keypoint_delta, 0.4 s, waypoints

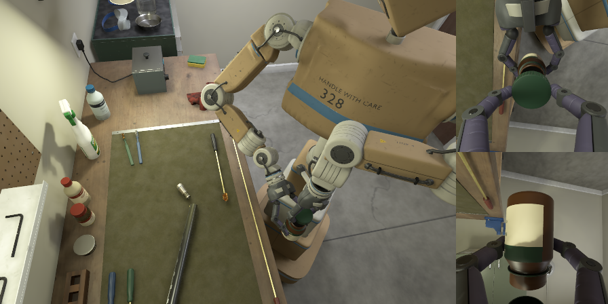R 252 797 296, 40 41 -82, 90 0 44, 54, tips 0 -40 146, 0 31 146. L 248 701 294, 2 100 -3, 92 0 40, 48, tips 0 32 146, 0 -32 147. Camera 918, 4 81 58, 100 -5 0

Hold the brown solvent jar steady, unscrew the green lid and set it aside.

R461500502515500507488500494t500531492i500456481 L500500501486501493513501506t500488497i500515497
